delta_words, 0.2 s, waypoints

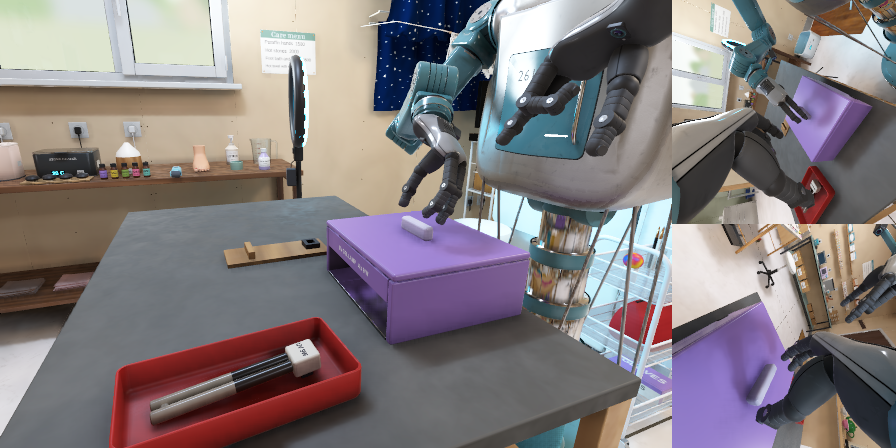R 127 140 547, -43 89 -16, 32 -2 -95, 75, tips 16 2 124, 23 96 126, 3 88 125. L 205 27 371, -46 87 -17, 35 0 -94, 61, tips 15 5 124, 15 -99 125, 7 -44 74. Base. Camera 1100, 0 30 96, 100 0 0

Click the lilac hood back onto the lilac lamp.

R right 13 up 68 away 5 tipaway 1 open 16t498494500i498507500m501510501 L right 0 close 1t500500500i500500500m500500500 B500500500
